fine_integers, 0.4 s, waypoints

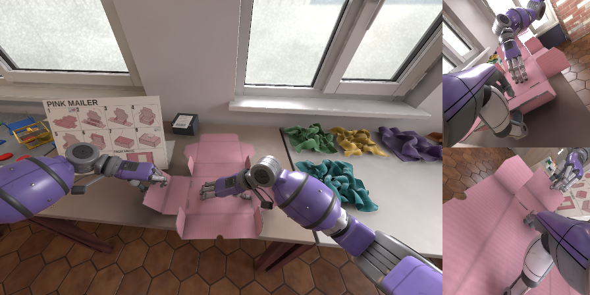R 442 -15 796, 18 1 -98, 1 100 1, 96, tips 15 -37 106, 21 130 107, 4 132 108, -13 131 105. L 448 222 854, 2 -31 -95, -9 95 -31, 17, tips 18 -26 105, 17 -73 108, 6 -44 74, -10 -40 66. Base. Head 0 43. Camera 171 0 1307, 73 0 -68, 0 -100 0
44240,-1543,79635,228,29591,130,9600,1495,-3699,10562,2106,13047,10655,384,13190,10751,-1267,13092,10464,44786,22198,85425,-1384,30898,-4862,1722,1751,-2609,10497,1667,-7305,10794,607,-4358,7437,-980,-4036,6596,0,0,0,17,7520

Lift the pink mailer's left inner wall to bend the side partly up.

44127,-1751,78443,211,29706,-281,9600,1675,-3407,10862,2205,12568,11037,580,12469,11179,-1257,13046,10474,44839,25450,81769,-1397,31109,-3615,1923,1717,-2364,10615,1670,-7299,10799,642,-4410,7445,-977,-4057,6599,-31,58,7,170,7520
